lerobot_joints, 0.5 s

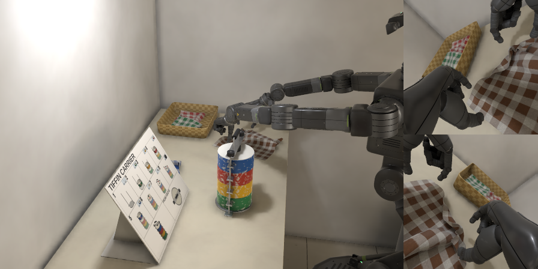R joints 78 18 -92 46 83 -27 3, 718 -103 56, 18 10 -98, 87 45 20, 36, tips 15 11 124, 15 82 126, 6 43 74, -10 41 66, -21 39 60. L joints 83 9 -105 35 102 -28 -6, 722 72 55, 12 -7 -99, -87 48 -14, 36, tips 15 -12 125, 15 -82 125, 6 -44 74, -10 -40 66, -22 -39 59. Torso joints 300. Base. Camera -273 1585 954, 54 -72 -44, -80 -60 0
{"right_j1.pos": 78.1, "right_j2.pos": 18.0, "right_j3.pos": -92.4, "right_j4.pos": 45.7, "right_j5.pos": 83.3, "right_j6.pos": -27.1, "right_j7.pos": 2.8, "right_grip.pos": 38, "right_thumb_x.pos": 15.2, "right_thumb_y.pos": 11.5, "right_thumb_z.pos": 124.5, "right_index_x.pos": 15.2, "right_index_y.pos": 81.7, "right_index_z.pos": 125.7, "right_middle_x.pos": 6.1, "right_middle_y.pos": 43.3, "right_middle_z.pos": 74.4, "right_ring_x.pos": -9.7, "right_ring_y.pos": 40.7, "right_ring_z.pos": 65.7, "right_little_x.pos": -21.0, "right_little_y.pos": 38.7, "right_little_z.pos": 59.9, "left_j1.pos": 82.7, "left_j2.pos": 9.2, "left_j3.pos": -104.8, "left_j4.pos": 35.0, "left_j5.pos": 102.4, "left_j6.pos": -28.2, "left_j7.pos": -5.9, "left_grip.pos": 37, "left_thumb_x.pos": 15.4, "left_thumb_y.pos": -12.0, "left_thumb_z.pos": 124.6, "left_index_x.pos": 14.8, "left_index_y.pos": -81.9, "left_index_z.pos": 125.3, "left_middle_x.pos": 6.3, "left_middle_y.pos": -43.7, "left_middle_z.pos": 74.3, "left_ring_x.pos": -10.2, "left_ring_y.pos": -40.1, "left_ring_z.pos": 65.8, "left_little_x.pos": -21.8, "left_little_y.pos": -38.7, "left_little_z.pos": 59.3, "t1.pos": 299.7, "forward.pos": 0.0, "left.pos": 0.0, "turn_left.pos": 0.0}

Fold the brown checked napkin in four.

{"right_j1.pos": 86.6, "right_j2.pos": 25.3, "right_j3.pos": -97.0, "right_j4.pos": 63.3, "right_j5.pos": 68.2, "right_j6.pos": -39.0, "right_j7.pos": 34.6, "right_grip.pos": 37, "right_thumb_x.pos": 15.3, "right_thumb_y.pos": 11.6, "right_thumb_z.pos": 124.5, "right_index_x.pos": 15.5, "right_index_y.pos": 81.8, "right_index_z.pos": 125.3, "right_middle_x.pos": 5.8, "right_middle_y.pos": 43.9, "right_middle_z.pos": 73.6, "right_ring_x.pos": -9.7, "right_ring_y.pos": 40.7, "right_ring_z.pos": 65.7, "right_little_x.pos": -20.7, "right_little_y.pos": 38.6, "right_little_z.pos": 59.9, "left_j1.pos": 97.7, "left_j2.pos": 14.3, "left_j3.pos": -122.0, "left_j4.pos": 56.5, "left_j5.pos": 91.5, "left_j6.pos": -28.8, "left_j7.pos": 33.1, "left_grip.pos": 38, "left_thumb_x.pos": 15.4, "left_thumb_y.pos": -12.1, "left_thumb_z.pos": 124.6, "left_index_x.pos": 14.9, "left_index_y.pos": -81.7, "left_index_z.pos": 125.3, "left_middle_x.pos": 6.4, "left_middle_y.pos": -43.8, "left_middle_z.pos": 74.5, "left_ring_x.pos": -10.4, "left_ring_y.pos": -40.1, "left_ring_z.pos": 65.4, "left_little_x.pos": -21.1, "left_little_y.pos": -39.2, "left_little_z.pos": 58.9, "t1.pos": 298.7, "forward.pos": 0.0, "left.pos": -0.1, "turn_left.pos": 0.0}
